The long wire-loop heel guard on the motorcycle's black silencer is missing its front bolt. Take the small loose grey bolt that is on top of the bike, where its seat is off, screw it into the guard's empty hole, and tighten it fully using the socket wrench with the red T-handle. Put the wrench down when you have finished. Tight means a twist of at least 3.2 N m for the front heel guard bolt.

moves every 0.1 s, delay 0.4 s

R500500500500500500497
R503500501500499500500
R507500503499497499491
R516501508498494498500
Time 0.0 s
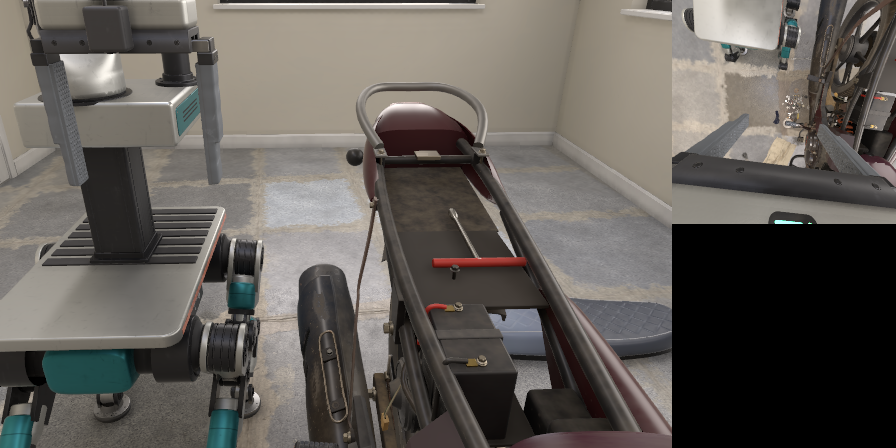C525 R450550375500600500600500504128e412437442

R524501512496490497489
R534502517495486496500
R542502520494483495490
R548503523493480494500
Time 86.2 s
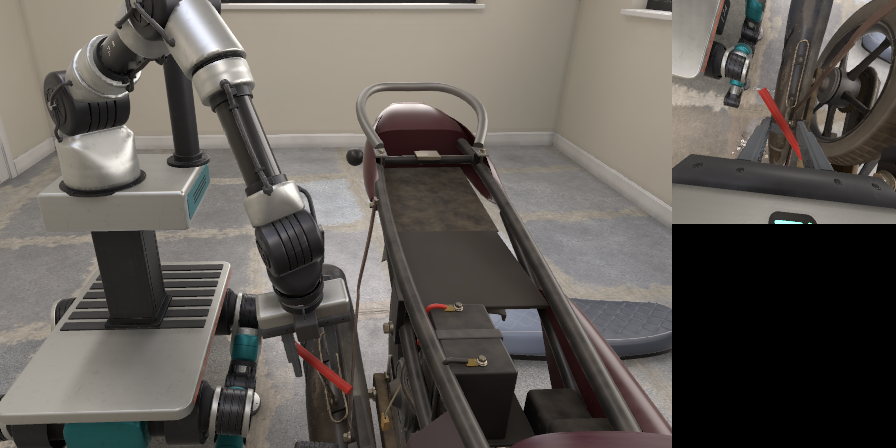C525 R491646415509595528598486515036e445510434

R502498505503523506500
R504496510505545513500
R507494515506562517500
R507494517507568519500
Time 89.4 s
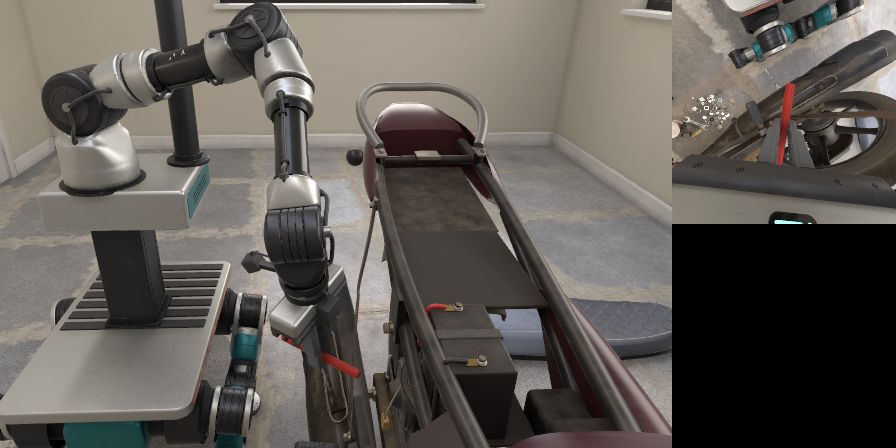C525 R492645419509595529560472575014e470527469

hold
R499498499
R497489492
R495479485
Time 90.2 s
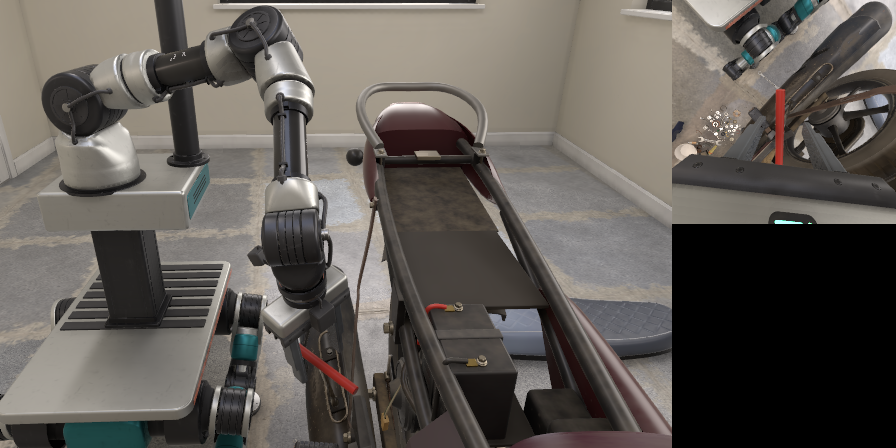C525 R492645417510595528572474564068e470527468

R500499500493436481500
R500500500492430480500
R500500500492429479500
R500500500492429479500
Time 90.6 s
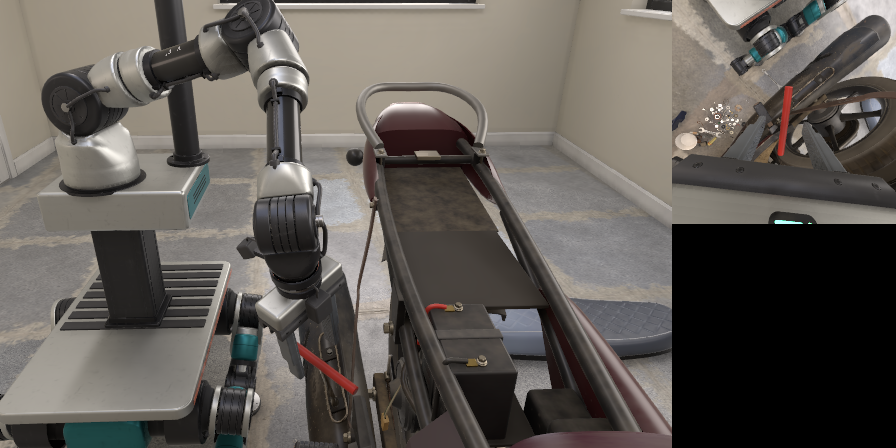C525 R491639413510595528562472573068e468523466

R500500500493429479500
R500499499493429479500e492490489
R500500500492429479500
R500500500492429479500
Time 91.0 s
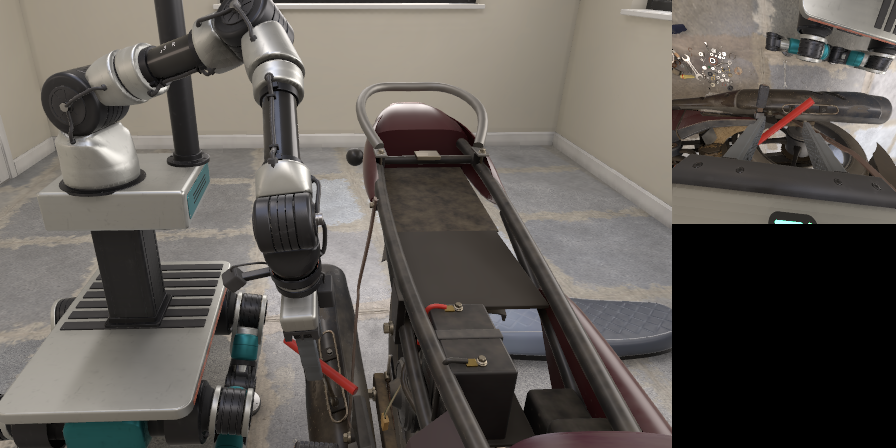C525 R491638413510596528486474595068e467520463

R500500500492429479500
R499500500492429479500
R500499500493429479500
R500500500493429479500
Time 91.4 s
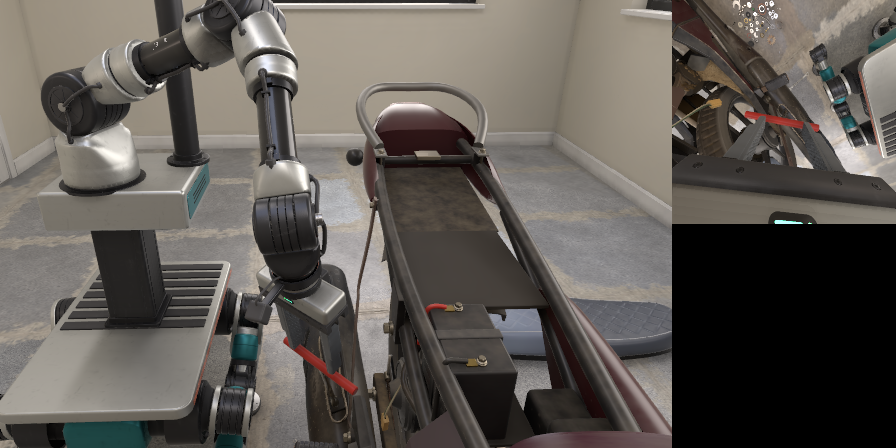C525 R491638413510595528416493553068e464516459

R500500499493429479500
R500500500492429479500
R500500500492429479500
R500499500492429479500
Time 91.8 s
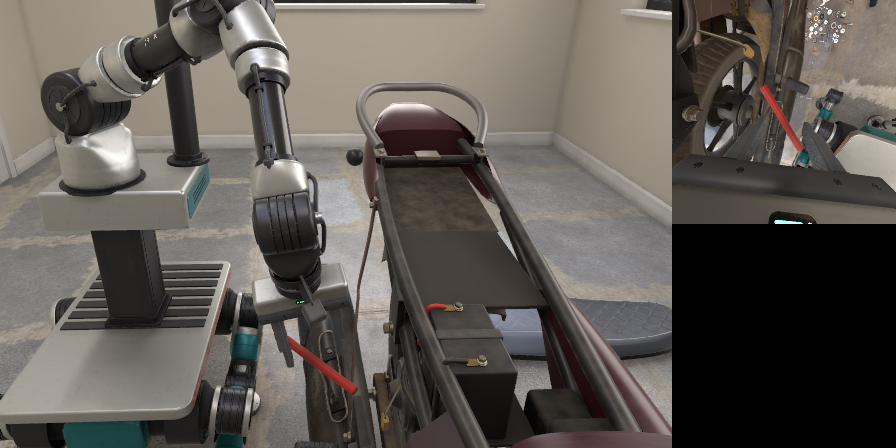C525 R490638413510595528405518473068e460512455

R500500500493429479500
R500499500493429479500
R500500500493429479500e487495485
R500500500493429479500
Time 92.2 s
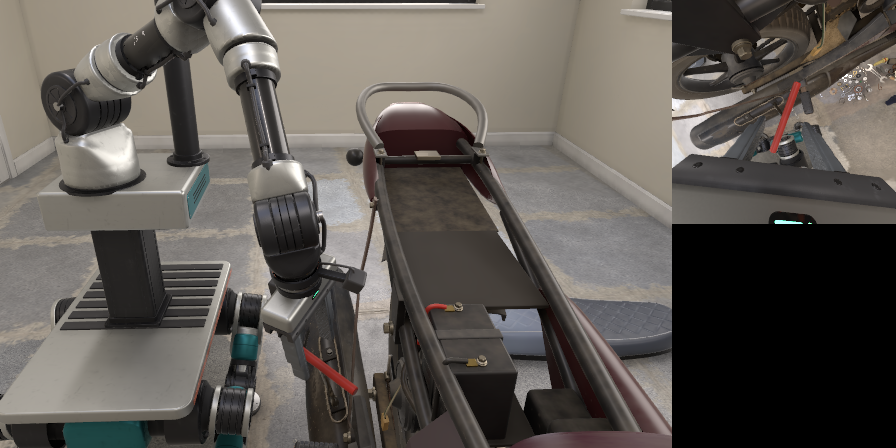C525 R491638413510595528462530412068e456509449

R500500500492429479500e491497491
R500500500492429479500
R500500500492429479500
R500500500493433481500
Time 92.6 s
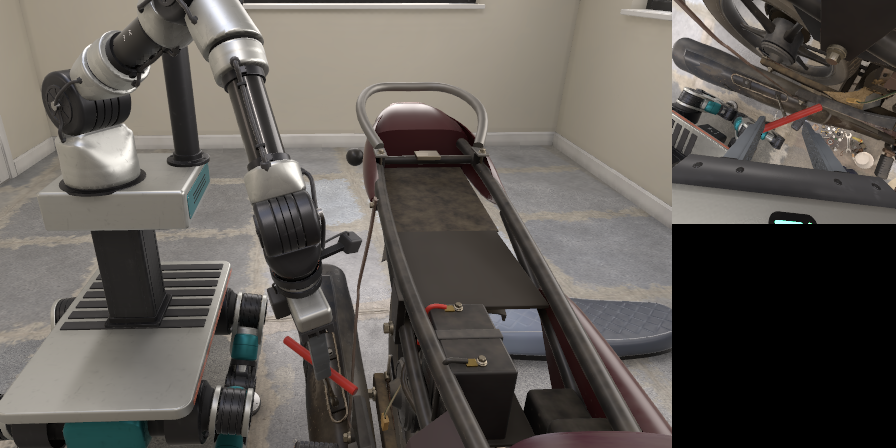C525 R490638413510595528546521414068e450506444

R500500500495452486500
R500499500498474493500
hold
R500500500
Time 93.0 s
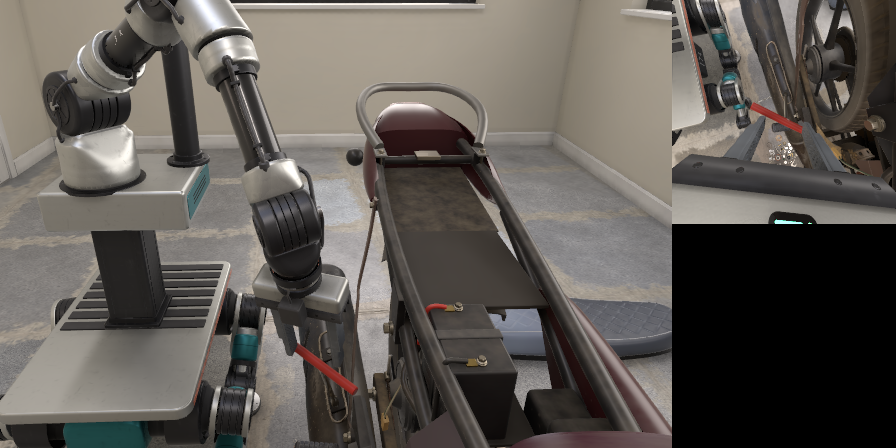C525 R491638413510596528597497477068e447505440

hold
hold
R503512502
R505522503
